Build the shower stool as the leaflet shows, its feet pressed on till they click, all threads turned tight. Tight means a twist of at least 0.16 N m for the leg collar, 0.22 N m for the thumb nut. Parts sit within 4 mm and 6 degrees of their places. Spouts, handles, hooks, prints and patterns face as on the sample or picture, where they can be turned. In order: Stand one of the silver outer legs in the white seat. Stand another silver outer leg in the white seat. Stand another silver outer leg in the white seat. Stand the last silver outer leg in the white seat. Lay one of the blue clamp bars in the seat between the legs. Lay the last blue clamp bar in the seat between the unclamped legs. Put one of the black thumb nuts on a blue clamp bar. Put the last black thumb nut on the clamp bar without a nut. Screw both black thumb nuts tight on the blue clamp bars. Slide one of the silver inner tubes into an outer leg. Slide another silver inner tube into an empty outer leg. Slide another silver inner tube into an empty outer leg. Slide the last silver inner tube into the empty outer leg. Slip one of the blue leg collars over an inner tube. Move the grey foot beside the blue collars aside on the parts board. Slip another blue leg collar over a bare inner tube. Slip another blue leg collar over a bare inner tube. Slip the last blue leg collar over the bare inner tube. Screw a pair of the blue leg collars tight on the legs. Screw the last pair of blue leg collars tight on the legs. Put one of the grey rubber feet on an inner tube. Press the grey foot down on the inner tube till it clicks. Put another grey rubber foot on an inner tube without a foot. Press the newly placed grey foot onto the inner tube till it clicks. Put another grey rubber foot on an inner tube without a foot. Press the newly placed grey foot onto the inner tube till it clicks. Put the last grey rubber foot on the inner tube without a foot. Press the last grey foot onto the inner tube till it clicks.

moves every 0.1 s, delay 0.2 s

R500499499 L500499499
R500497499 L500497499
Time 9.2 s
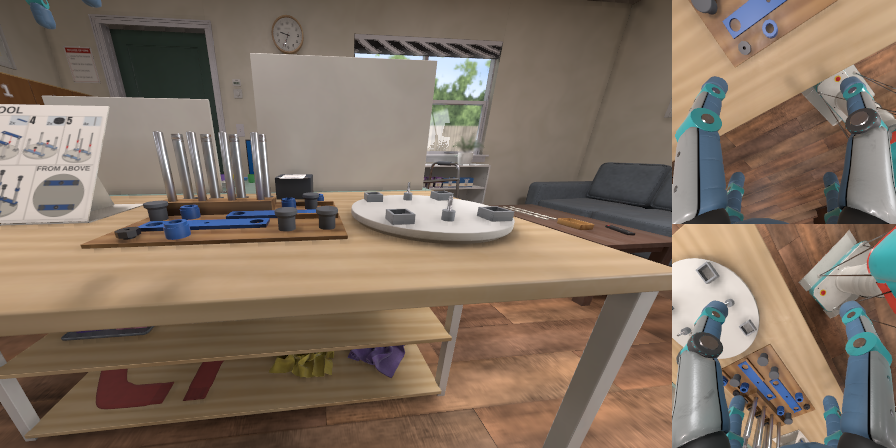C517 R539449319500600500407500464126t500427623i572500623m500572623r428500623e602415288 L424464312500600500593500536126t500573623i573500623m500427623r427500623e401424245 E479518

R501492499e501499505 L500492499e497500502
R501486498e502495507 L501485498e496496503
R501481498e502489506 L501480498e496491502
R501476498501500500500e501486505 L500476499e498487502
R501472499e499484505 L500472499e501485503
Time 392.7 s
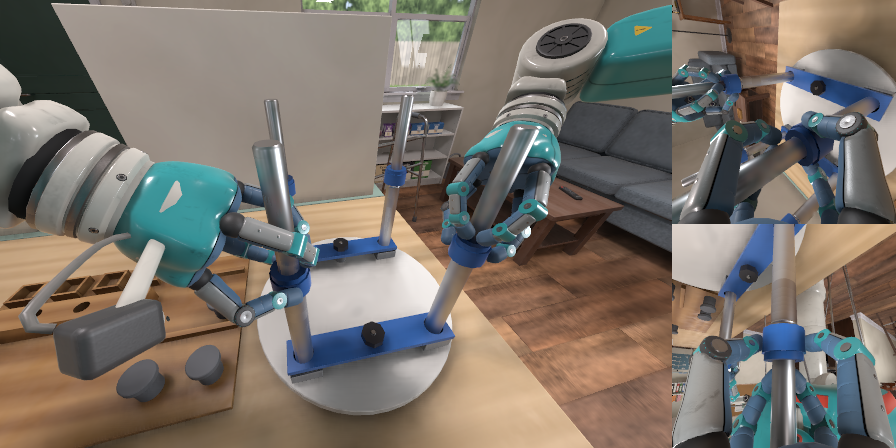C536 R537539295451566443523447419029t500468623i532500622m500511616r489500616e621486288 L492539287572565522475554419029t500531622i512500617m500489617r468500622e396460277 E492536

R499498499500526500500 L500498497500528500500
R499498500500525500500 L499498497500528501500e514495506
R499498500500525500500 L499498497500528501500
R499499500501526500500 L499498497500527501500
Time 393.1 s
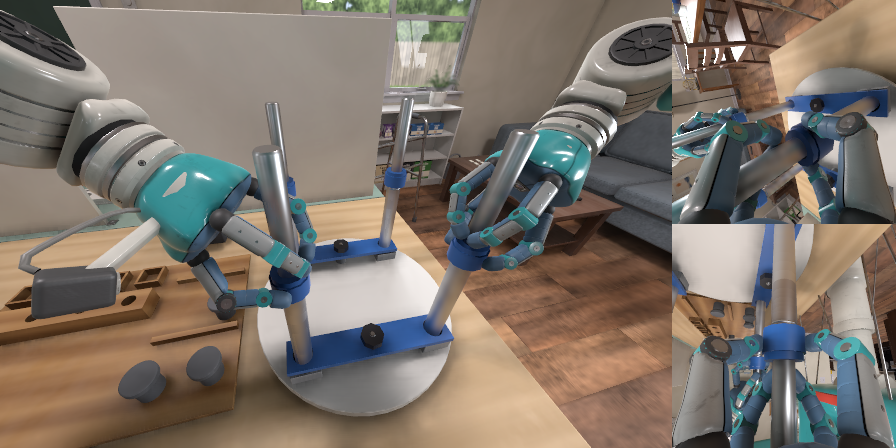C536 R537540296433566465491447416029t500468623i532500622m500510616r489500616e631483279 L492540286575566491445554436029t500531622i512500617m500489617r467500622e400455278 E492536

R499499501501527500500 L499498497500527500500
R500499501500526500500 L499498497500527500500
R500499501500523500500 L499498497499525500500
R500499501500520500500 L499498498499522501500
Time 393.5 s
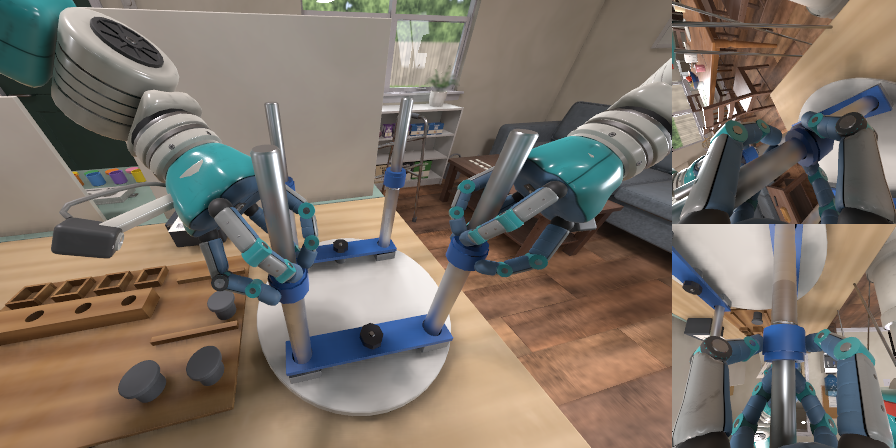C536 R536540297425566493460447425029t500468623i532500622m500511616r489500616e637478273 L492540285565566462424554463029t500531622i512500617m500489617r467500622e407456281 E492536

R500499500500519500500e505507491 L499499498500520501500
R500499500500521500500 L499498498500521500500
R500499501501522500500e507534481 L499498498500522500500r523499492
R500498501501515501500 L499498498500515500500r523499492
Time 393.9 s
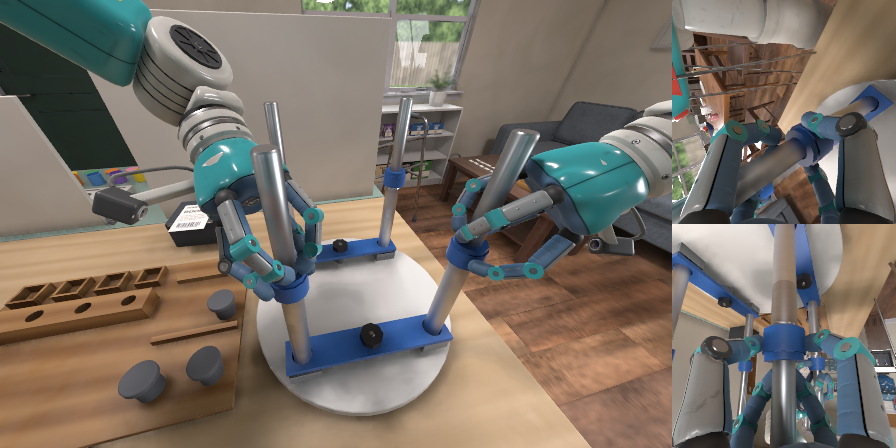C536 R536540298427566515440447440029t500468623i532500622m500511616r489500616e639475269 L491540284549566443416553489029t500531622i512500617m500489617r467500622e416458284 E492536

R501498501 Lr523499492
Lr523499492
Lt500486495r523498492
Rt500512496i481500494m500499500 Lt500489497r519499495
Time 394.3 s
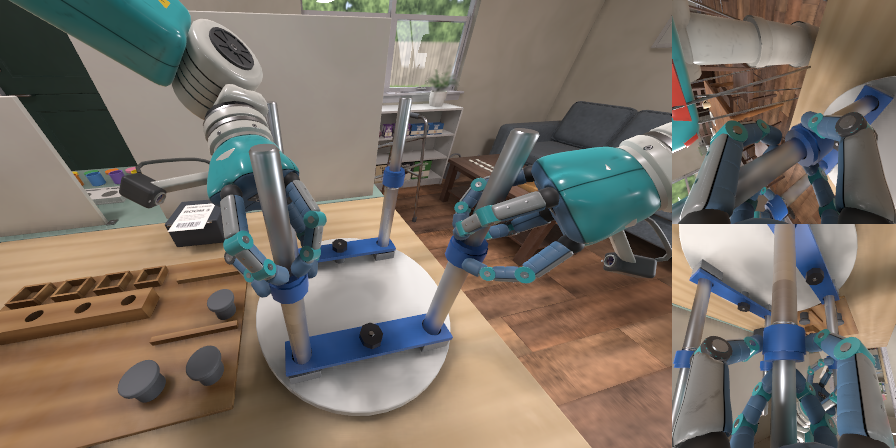C536 R536539298430566527431446452029t500468623i532500622m500511616r489500616e641485264 L491539284538566435416554505029t500531622i512500617m500489617r467500623e423460286 E492536

Rt500505499i493500499 L500499498500499501500t500496499r507499499
Rt500499500i501500500m500501500r499500500e500504498 Lt500501500i501500500m500499500r499500500
R500499500500498500500t500498500i502500500m500502500r498500500 L499499499500498500500t500502500i502500501m500498501r498500500
R500499499500497499500t500497500i502500500m500504501r496500501e501502499 L499499499500497500500t500503500i504500501m500496501r498500500
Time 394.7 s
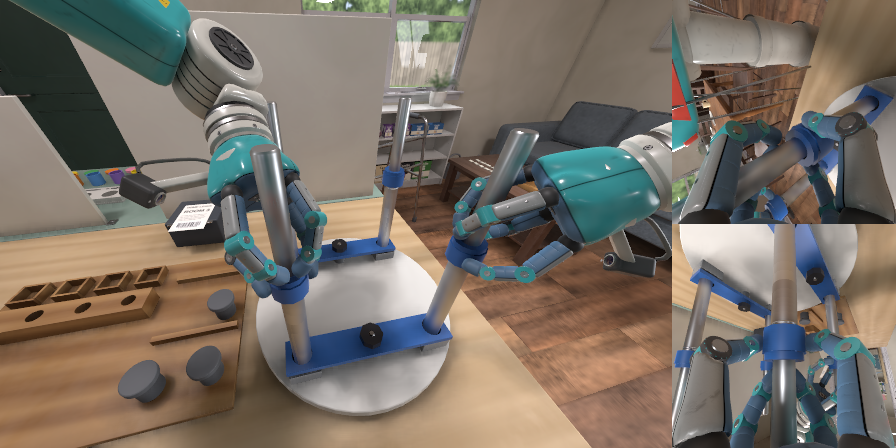C536 R536539298430565528431446451030t500467623i534500623m500511616r489500616e641485264 L491539283538566435415553504030t500532623i512500617m500489617r466500623e423460286 E492536

R500500499500490499500t500497500i503500500m500505501r495500501 L500499499500490500500t500503500i505500501m500495501r497500500
R500500498500482500500t500492500i507500500m500519505r481500505 L500499500500481500500t500507500i518500504m500482504r493500500
R500498499500479500500i505500500m500521505r479500505 L500499500500477500500i519500505m500480505r492500500
R500498499500479500500t500498500i501500500m500519505r481500505e492479517 L500499500500477500500t500502500i518500504m500482504r495500500
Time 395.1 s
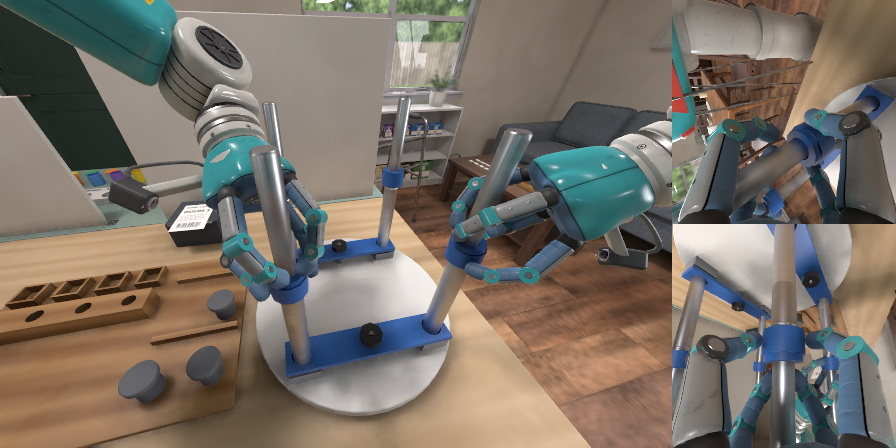C536 R536540298427566520436447444038t500464623i536500623m500515617r485500617e641484265 L491540283545566440416553495038t500535623i516500618m500484618r463500623e420460285 E492536

R500498499500479500500t500502500m500512502r488500502 L501498500500478500500i511500502m500488502r499500500
R500498498500477500500m500507501r493500501 L502498500500476500500i507500501m500493501r504500500
R500498497500474501500 L501498500500474500500
R499498497500473501500 L500498500500473500500
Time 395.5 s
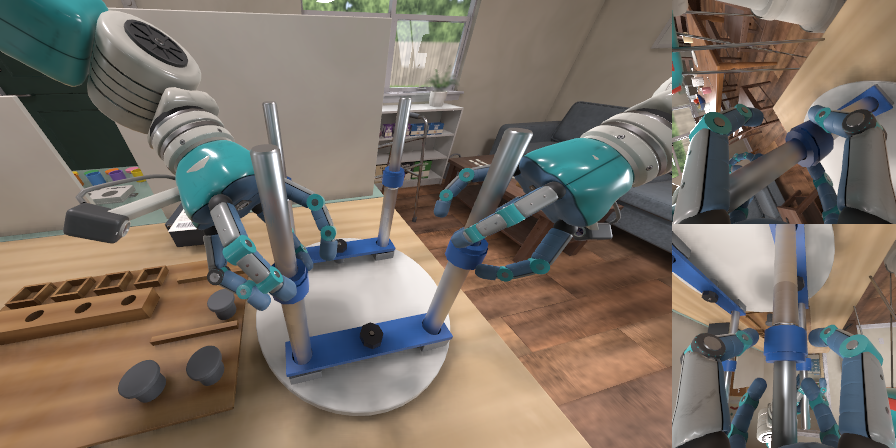C536 R536540298426566493459447426062t500461623i539500623m500536623r463500622e637477272 L492540284565566462424553463062t500539623i536500623m500464623r458500623e408456282 E492536

R500498498500473501500 L501498501500472499500
R500498498500474500500 L502499501500472499500
R500498498500474500500 L501499500500473500500m500499500
R501498498500474500500 L501499500500473500500
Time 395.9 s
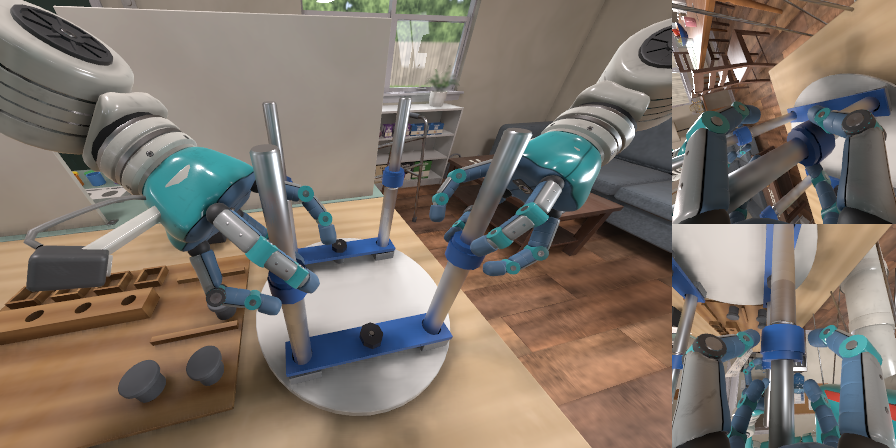C536 R537540296431565468488446417063t500461623i539500623m500538623r462500623e633482277 L492539285574566487442553438063t500539623i538500623m500462623r461500623e402455279 E492536

R501498499501474500500 L500499501500472500500
R501499498500474500500 L500499501500472500500
R501499498500474500500 L500498501501473500500e500516502
R501499499500474500500 L500498501501473499500
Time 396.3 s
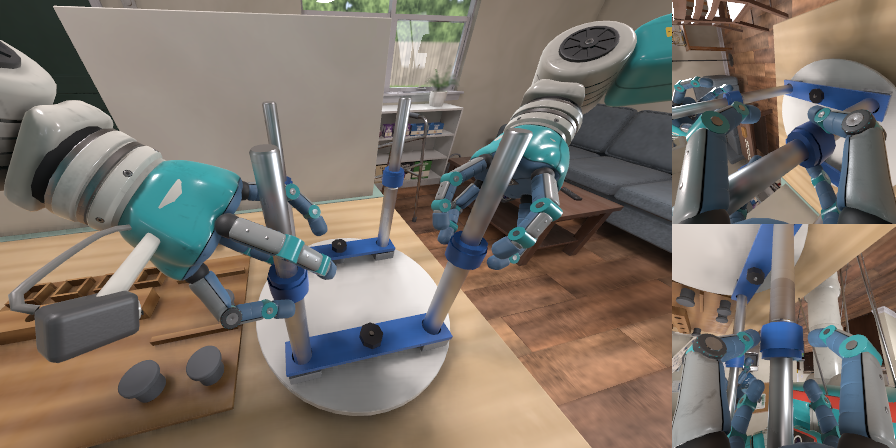C536 R537539296448566445520447418063t500461623i539500623m500538623r462500623e625485285 L492540286573566517471553420064t500539623i538500623m500461623r461500623e398457277 E492536

R501499499501475499500 L501498501500472499500e509523506
R501499499500475499500 L500499501500472500500
R501499499500474500500 L500499501500472500500e520526509
R501499499500474500500 L499499501500472500500
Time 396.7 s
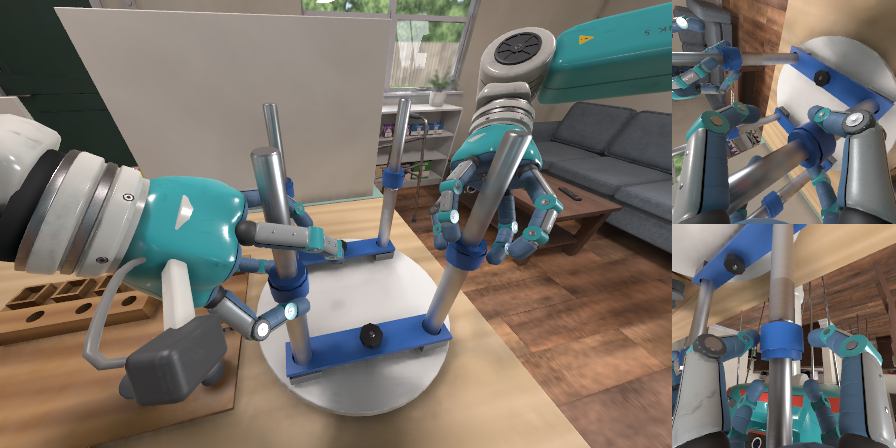C536 R538540295477565428553446434063t500461623i539500623m500538623r462500623e610488295 L492540288558566548509553416064t500539623i538500623m500461623r461500623e401468279 E492536

R501498498500477500500 L499499500500475500500e525524508
R501498499500486500500 L499498499500485500500
L500498500501494500500
hold
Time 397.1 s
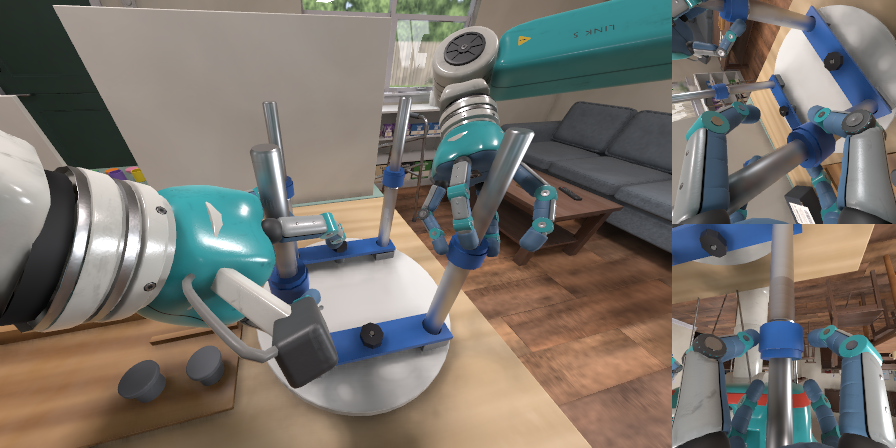C536 R539539295499565424570447453064t500461623i539500623m500538623r462500623e602488299 L491539288540566564535553423064t500539623i538500623m500461623r461500623e408476282 E492536

hold
R499499498501501500500i495500500m500496500r504500500 L500499499500501500500t500496500i495500500m500505500r505500500
Ri492500500m500492500r508500500 L499499499500502500500t500491500i492500500m500508500r509500500
R499499498500502500500t500505499i494500499m500494499r506500499 L499499499500502500500t500496500i494500499m500506499r507500499
